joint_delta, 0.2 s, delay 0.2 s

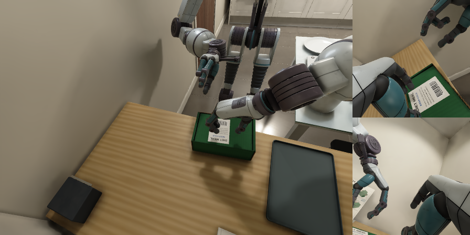R joints 0 32 -35 128 -70 -50 87, 548 -130 1029, 89 -1 -46, 46 -11 88, 30, tips 21 23 153, 22 93 155, 9 54 93. L joints 76 34 -80 88 95 -55 -38, 682 -6 985, 1 -3 -100, -12 99 -3, 51, tips 20 -21 154, 30 -93 154, 6 -93 155. Torso joints 570. Base. Camera 1033 12 1500, -52 -32 -79, -37 92 -13

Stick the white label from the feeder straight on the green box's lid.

R500500500501500499499501t500499500i500500500m500500500 L524592513591509445523499t501499500i500499500m500499500 B500500500
